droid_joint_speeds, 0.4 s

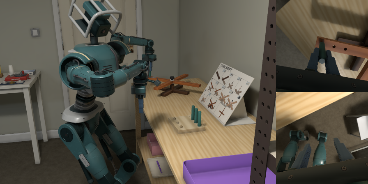R joints 93 42 -89 128 93 -90 68, 332 -121 172, 0 1 -100, 33 -95 -1, 58. L joints 67 121 -88 69 107 -78 20, 78 754 154, 0 0 -100, 96 -28 0, 17. Torso joints 368. Base. Camera 781 -1296 659, -35 89 -31, 93 36 -3

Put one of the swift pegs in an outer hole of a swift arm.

[0.00, 0.00, 0.00, 0.00, 0.00, 0.00, 0.00, 0.48, 0.00, 0.01, -0.01, 0.02, 0.00, 0.01, 0.03, 1.00, 0.000, 0.000, 0.000, 0.000]
